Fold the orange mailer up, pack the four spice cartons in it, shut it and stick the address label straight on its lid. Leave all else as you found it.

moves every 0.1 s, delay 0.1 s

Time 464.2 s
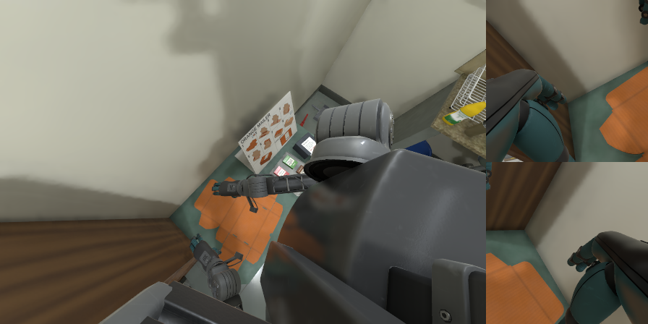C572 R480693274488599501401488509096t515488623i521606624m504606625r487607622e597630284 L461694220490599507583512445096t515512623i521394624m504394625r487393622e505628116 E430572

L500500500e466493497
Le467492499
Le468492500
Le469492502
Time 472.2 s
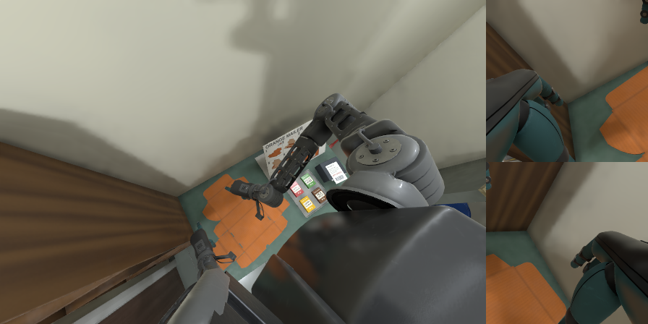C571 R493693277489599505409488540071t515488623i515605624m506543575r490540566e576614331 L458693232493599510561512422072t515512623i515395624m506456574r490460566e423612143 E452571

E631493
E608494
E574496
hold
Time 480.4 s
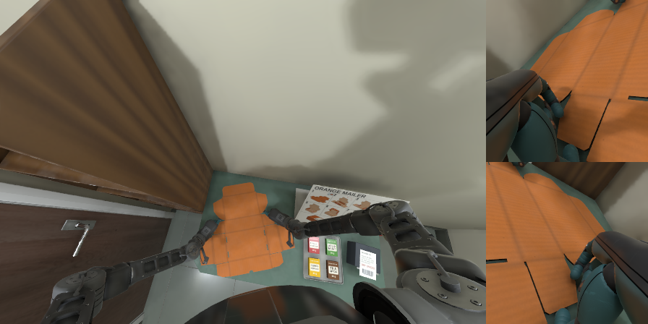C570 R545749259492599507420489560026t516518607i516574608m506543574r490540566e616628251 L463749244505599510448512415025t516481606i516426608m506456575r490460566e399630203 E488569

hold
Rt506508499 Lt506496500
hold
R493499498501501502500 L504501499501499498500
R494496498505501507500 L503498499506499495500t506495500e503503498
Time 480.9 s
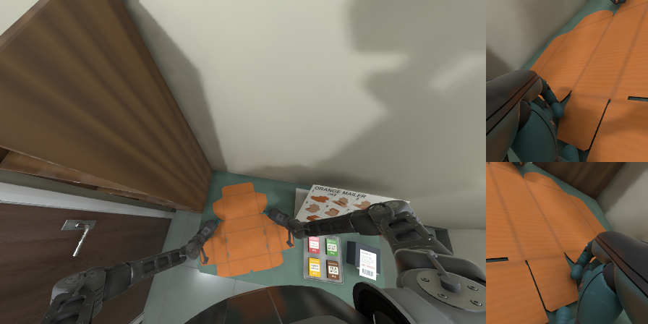C570 R545750259492599507420489559024t516519606i516574608m506543574r490540566e616628251 L463749244505599510448512415025t516481606i516426608m506456575r490460566e399630203 E488569

R494494498508501512500t506508498 L503495498511499493500
R495490498510501514500 L504491498514500491500
R495487497510500514500 L506488498514500490500t505494499
R493485497508500512500 L507484500512500491500
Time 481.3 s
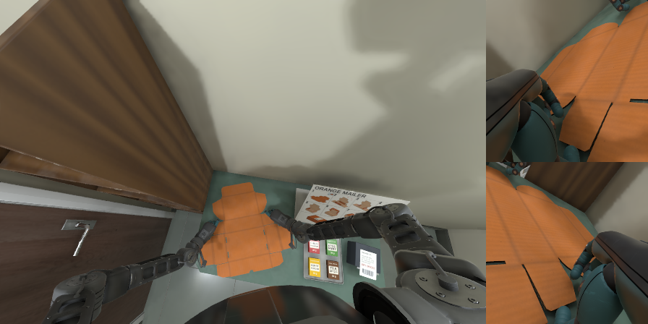C570 R545747259479596517423473558023t516520606i516574608m506543574r490540566e616628249 L463747244513596523450526418026t516482608i516426608m506456575r490460566e399630202 E488569

R491484497506501509500t505506499 L510483500510499493500t505493498
R488483497504501506500 L512483502
R485484497t505505500 L515484502
R483486498 L517486504
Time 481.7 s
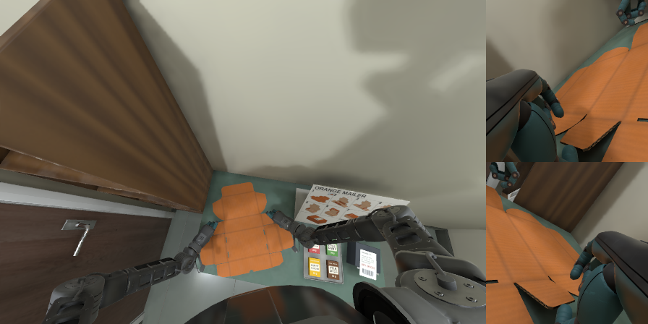C570 R543740258467591525427459555022t516522605i516574608m506543574r490540566e618628248 L464741244521591535452541422024t515480606i516426608m506456575r490460566e398630200 E488569

R484488499t505503501 L517488504
R495489501498501497500t505501502 L506489503497500501500
R509491504495500494500t503499503 L492492501493499504500
R519496505493500491500t499497502 L480497498491499506500t500502501
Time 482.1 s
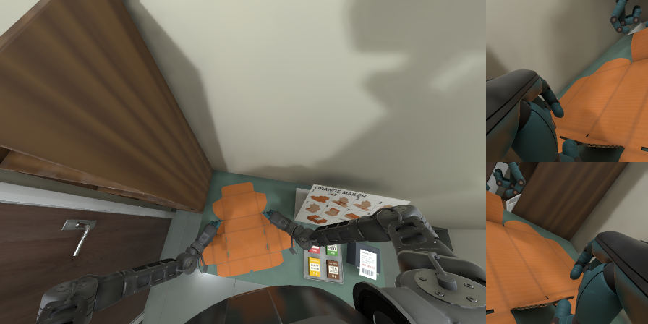C570 R539735257468592524427460555018t520525605i516574608m506543574r490540566e621625248 L469735244521592533452539422020t519476605i516426608m506456575r490460566e395627199 E488569

R521501505493500491500t496496501 L479502496491500506500t497504501
R513503503496500495500t496496500 L486502498494500504500t496505501
hold
L499500500
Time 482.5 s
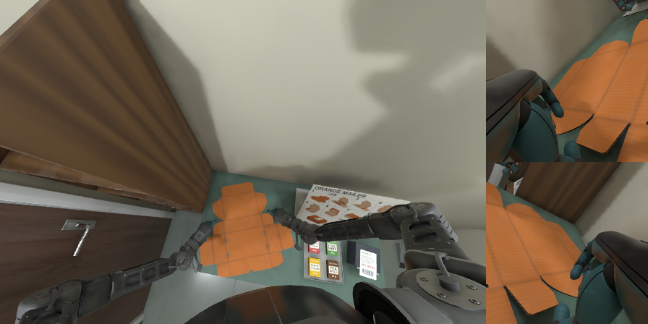C570 R547734259479596516423474558022t518521607i516574608m506543574r490540566e626620249 L461735243513597523450526417023t518479606i516426608m506456575r490460566e390623198 E488569

hold
R503500499499500499500 L497501498
R518502492498502498500e506494499 L486502487498498501500
R534504485497504497500e511490495 L474504474496497502500
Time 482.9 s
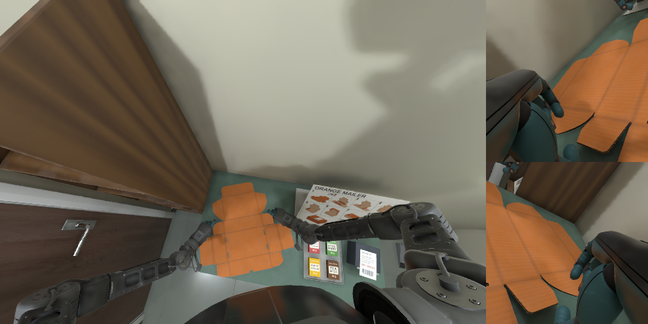C570 R547735259479597515423474558023t517520607i516574608m506543574r490540566e626620249 L460735243513597522450526417024t517480607i516426608m506456575r490460566e390622198 E488569

R543506481497505496500e514489492 L468506468495496502500
R542509482497504496500 L468510470495496502500
R533522489498503497500 L474522478497497502500
R522533495499502498500 L481533488
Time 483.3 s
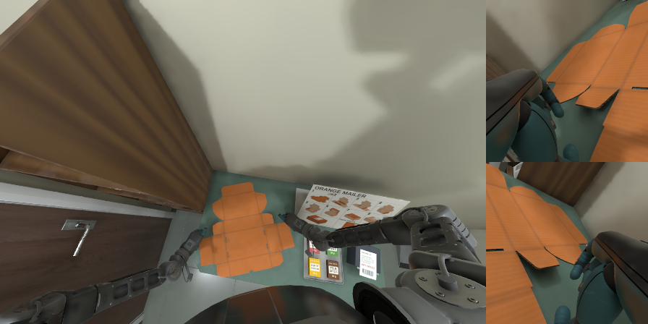C570 R563737252485598512425481564023t517520607i516574608m506543574r490540566e631616247 L448737231509598516454519413024t517480607i516426608m506456575r490460566e386618192 E488569

R510528499 L491528496
R503516500 L498516499e510510507
R500510500 L501510501
R499509500 L501508501
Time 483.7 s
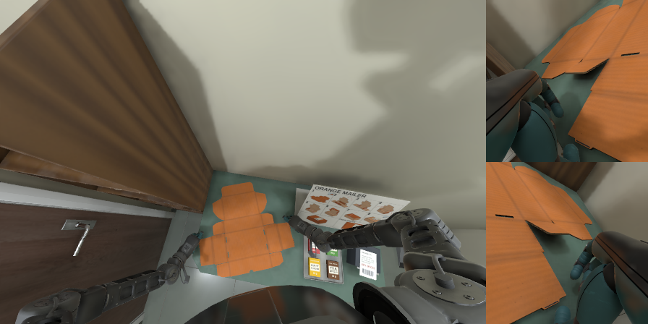C570 R569748251487598512426482565023t517520607i516574608m506543574r490540566e626622245 L443748227508598516455518413024t517480607i516426608m506456575r490460566e391624194 E488569

L500506500
R500504501t500499501
hold
Lt500502502
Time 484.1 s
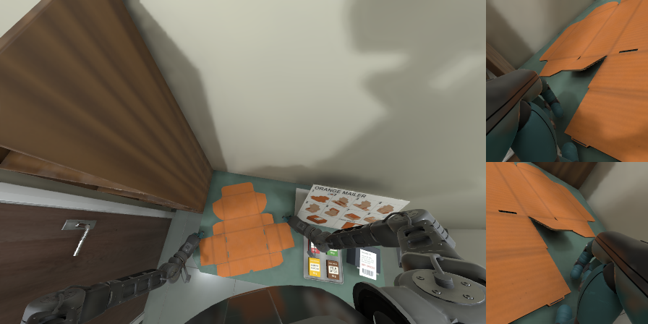C570 R569749250487599511426483565022t516521605i516574608m506543574r490540566e625623245 L443749227508599515455517412023t516479605i516426608m506456575r490460566e392624194 E488569

R499503501t500498502
R498502501 L502502501t500503502
R496500501t501497502 L504501502
R493500500 L506501502t501503503
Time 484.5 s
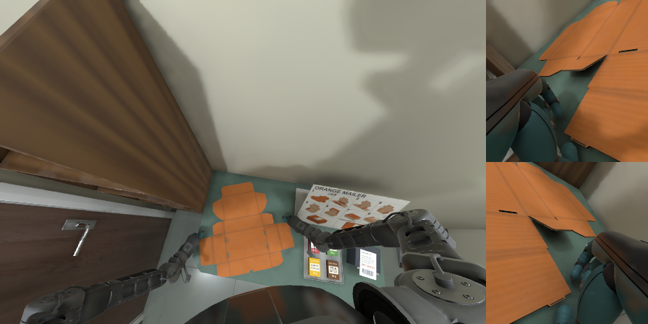C570 R569749250488599511426484565023t516521605i516574608m506543574r490540566e625623245 L443749227507599515455516412023t516479605i516426608m506456575r490460566e392624194 E488569

R492501499t502498502 L508501502t502502502
R494501499 L507501501
L505502500
Lt504500501
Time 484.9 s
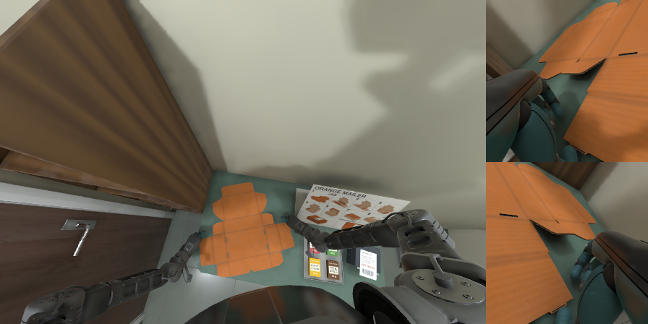C570 R567749250488599511426483565024t515519606i516574608m506543574r490540566e625623245 L445749228507599515455517412025t514481607i516426608m506456575r490460566e392625194 E488569

Rt503500501
Rt504500501 Lt505500501
R496501499 L504501500
R496499499 L503500500t506500501
R496497499503500504500t504501501 L503498500504500498500t506499501
R497495499505500507500t505501500 L503495499507500496500t506499501
R497491498507500508500t505502499 L504491498509500494500t505498500
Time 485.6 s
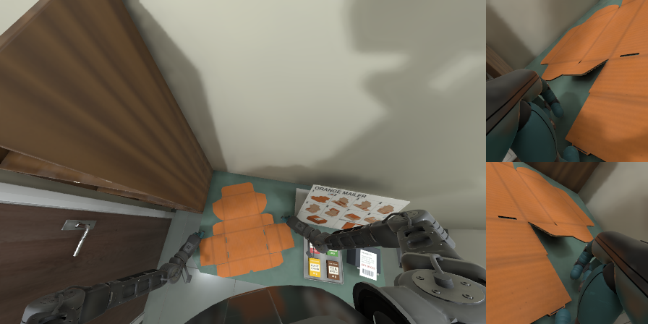C570 R567748251485598514426479564026t515517608i516574608m506543574r490540566e625623244 L444748228508598518455520413026t516482608i516426608m506456575r490460566e392625194 E488569

R496487498507500509500t505503499 L504487499510500493500t505497499
R494485498506501508500 L506485500509499494500t505496498
R492484498505501507500t505504499 L509484500507499496500
R489483498t505504498 L512483502505500497500t505495498
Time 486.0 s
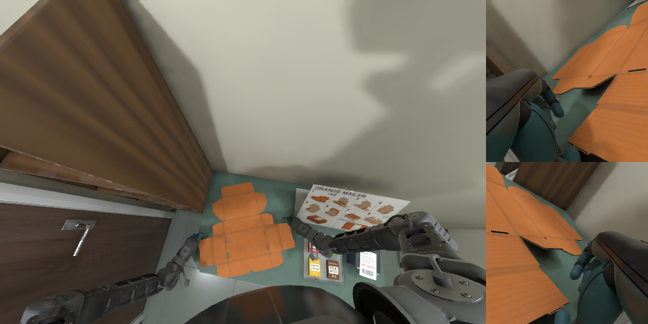C570 R567743250475594523429466562026t516517607i516574608m506543574r490540566e626623243 L445743228515594530457534417027t516483607i516426608m506456575r490460566e392624193 E488569

R486483498502500502500t505505498 L514483503
R483484498t505504499 L517484504t505495499
R482486498t506503499 L518486504
R482490499e499500504 L518490504
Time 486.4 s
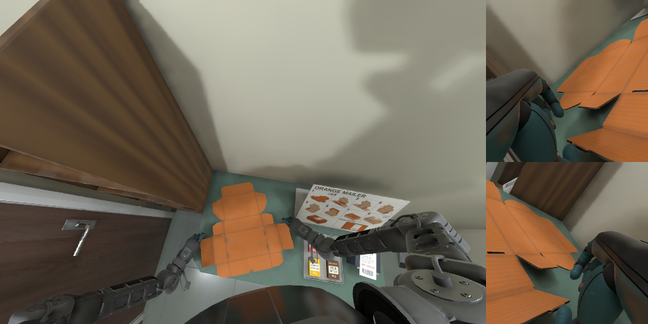C570 R563736249473593524429463561023t516520605i516574608m506543574r490540566e629620243 L449736229517593533456537418024t516480606i516426608m506456575r490460566e389621191 E488569

R486493500499501501500t505502500 L514493504500499500500t505497500
R499494502497501498500 L500495502497499502500
R514496505495500494500t503500502 L485496499493499503500t503499501
R525502507494500493500t499499502 L474502497491500504500t498501501
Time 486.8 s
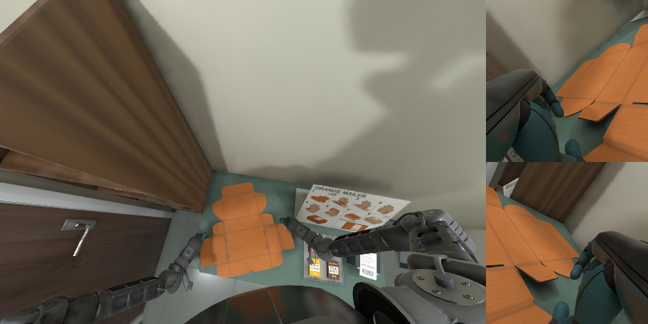C570 R561732249475594522429467562021t521522605i516574608m506543574r490540566e630618244 L451732229515594530456533416021t521477605i516426608m506456575r490460566e387619190 E488569

R527509506494500493500t496498501 L472509496492500504500t496503501
R518508503t495498500 L482508497495500503500
Lt498502500
hold
